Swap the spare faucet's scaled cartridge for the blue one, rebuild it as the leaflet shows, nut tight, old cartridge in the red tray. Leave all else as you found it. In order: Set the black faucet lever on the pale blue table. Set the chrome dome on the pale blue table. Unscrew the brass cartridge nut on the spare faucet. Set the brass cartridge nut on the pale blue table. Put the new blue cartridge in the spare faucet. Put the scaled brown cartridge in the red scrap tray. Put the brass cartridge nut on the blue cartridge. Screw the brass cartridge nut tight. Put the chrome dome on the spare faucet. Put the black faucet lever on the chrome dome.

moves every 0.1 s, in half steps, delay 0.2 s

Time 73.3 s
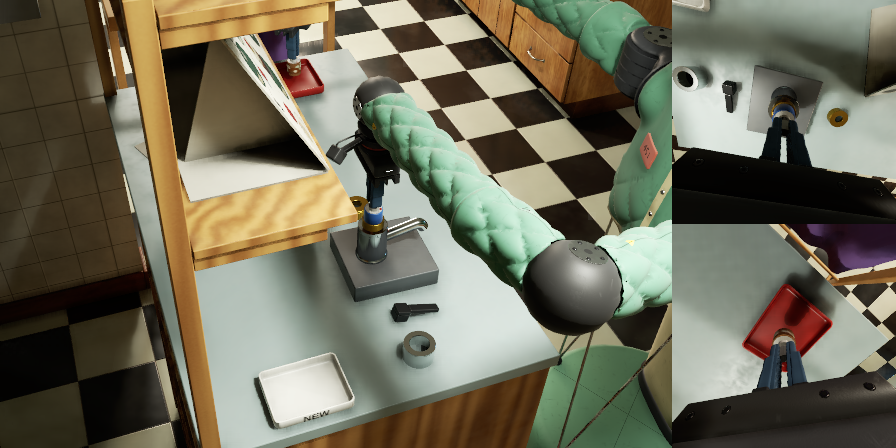C543 R476780697500600499533500594009e598730733 L521757535500600500469500595009e579691423

L504508499
L505508497
L503506496
L502504498
hold
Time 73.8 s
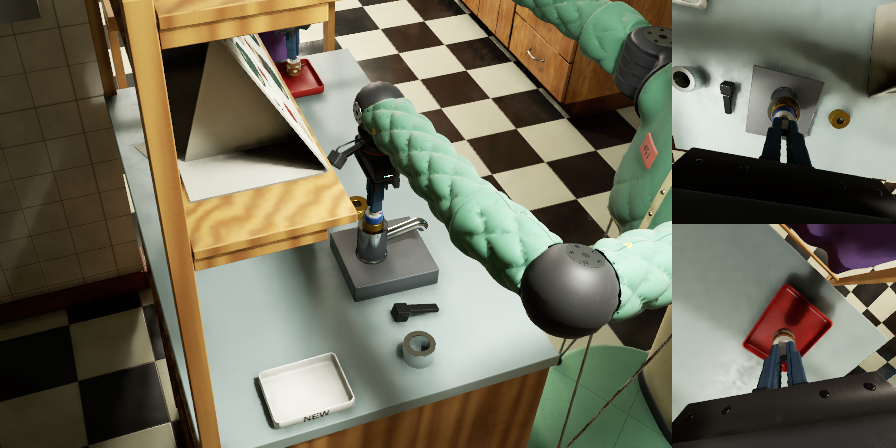C543 R476780697500600499533500594009e598730733 L521760535500600500469500595009e579692422

hold
L502498498
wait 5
R502508498 L502496498500500500512
R502522498
R502528498
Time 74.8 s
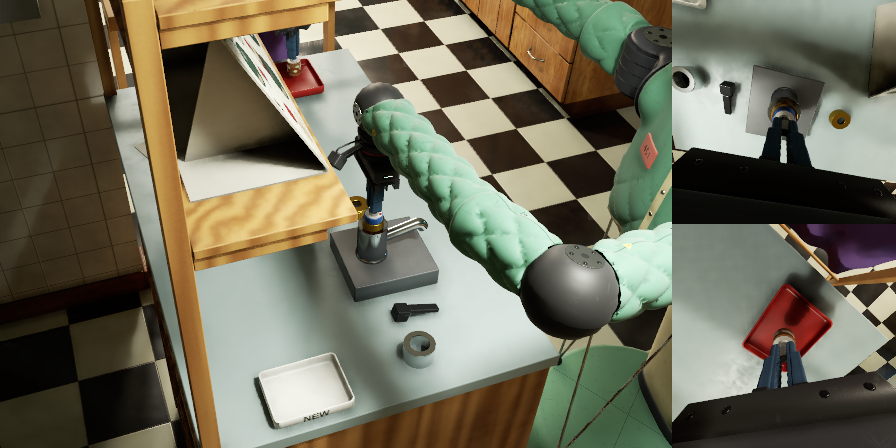C543 R476780697500600499533500594009e598730733 L521760535500600500469500595009e579693422

R502524498
R504514499 L502494498
R504506499500500500510
L502496498
hold
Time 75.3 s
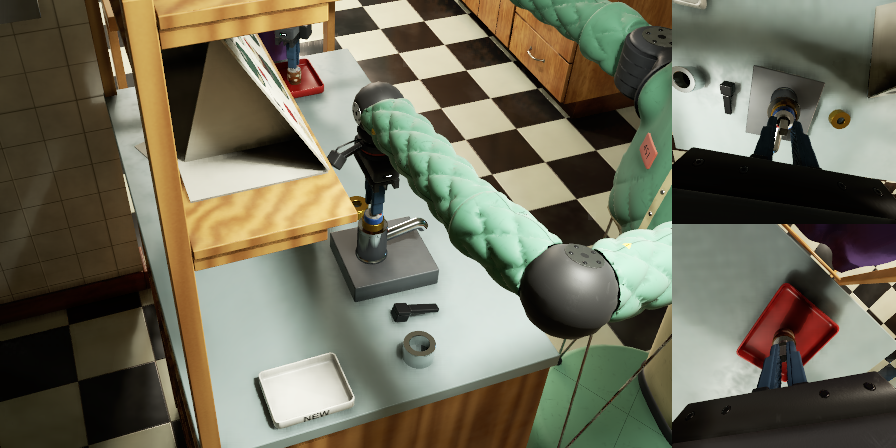C543 R476786697501600500533500594009e598731733 L521759535500600500469500595021e579692422

hold
hold
hold
R502470498 L504474499
R503446494 L505450495
R509428479500496502500 L511438477
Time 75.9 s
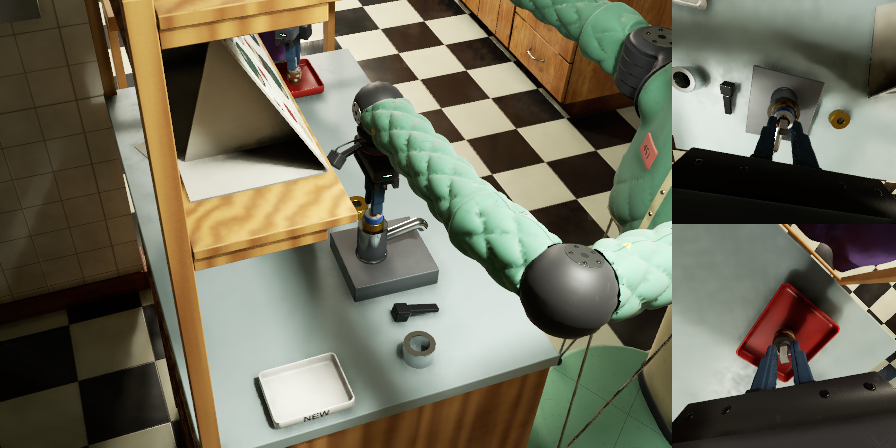C543 R476787697501600499533500594019e598731733 L521760535500600500469500595021e579692423

R516432456502492500540 L521444454500500500540
R525452425502486500540 L529468423500500500540e539498451
R532480402500480500540 L536500404500500500540e550514432
R538496392500478500526 L540516393500500500525e557526423
R536498390500478500500 L541518395e561530426
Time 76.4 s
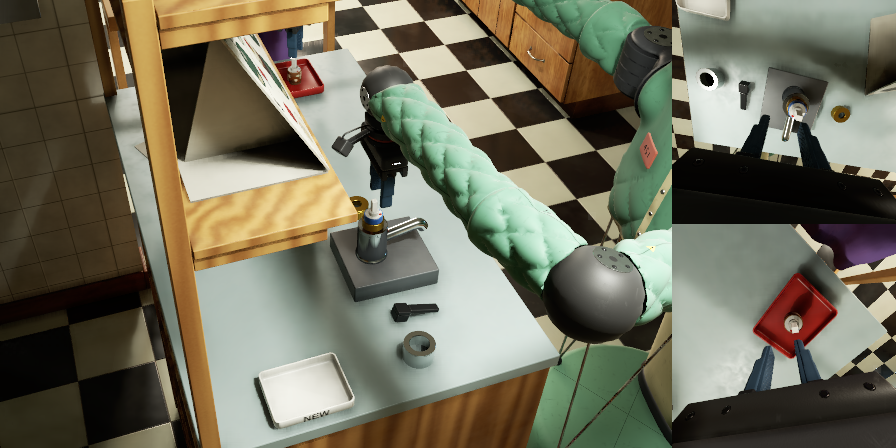C543 R479773689500600500528500596040e597728733 L524748527500600500469500595051e586688415

R536498390500478500500e467498479 L541518397e565530428
R537498394498478498500e465496477 L541520399e564532434
R538498390498478498500e461496474 L539530398e566538435
R538498388498478500500 L536546406e561542442
R536498390500478500500 L529568423e547548454
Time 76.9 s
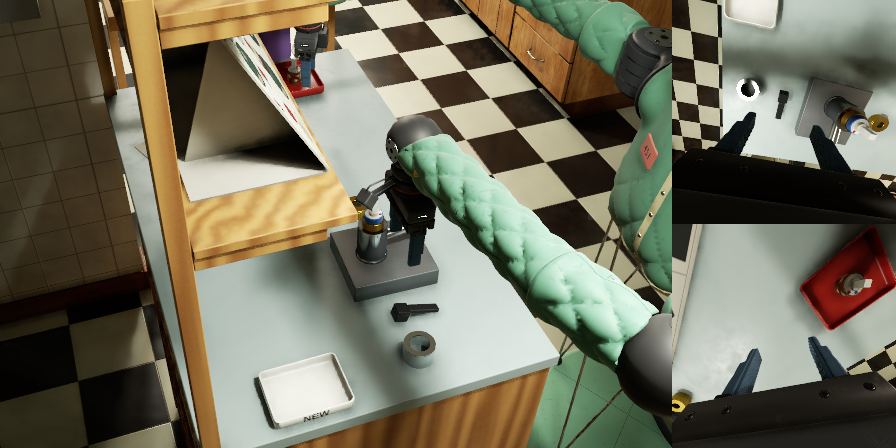C543 R488773661500600500508500600066e593728730 L534753500499600500469500595076e605695394

R536498392500478500500 L522584443e531550466
R536498390500478500500 L515598464e511550481
R536496392498478500500 L508594483e495544493
R536498392498478500500 L505576495e486536502
R538498392500478500500 L504554499e485526504
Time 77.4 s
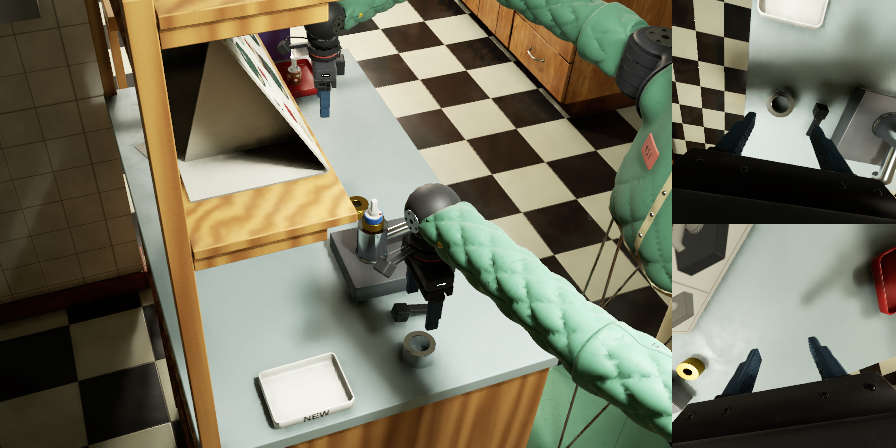C543 R497773632500600500488500599066e584727723 L540772482500600500469500595076e618706382

R538496392500478500500 L502526500
R538496388500478500500 L502508498
R538498390498478500500
R538500392498478500500e439500431
R535502394500478500500e441498431
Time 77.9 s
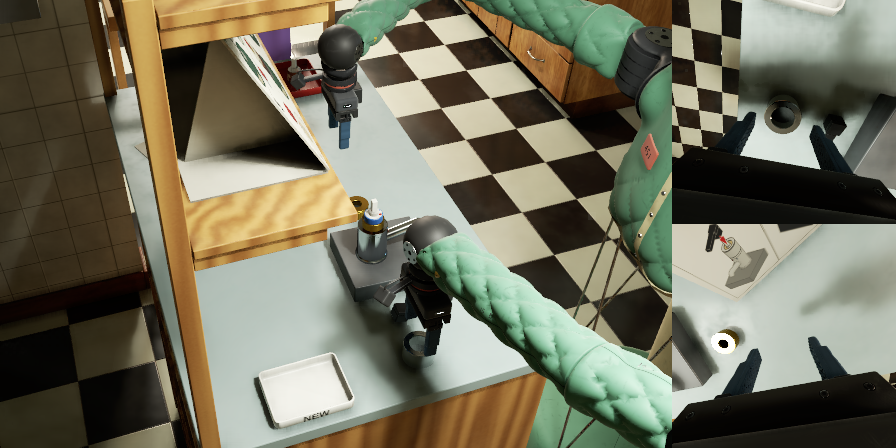C543 R505773604500600500469500595066e571726712 L541785481500600500469500595076e617711381

R535508396500478500500e442500427
R527532425500484500500
R519554452498490500500
R509558479
R503546496
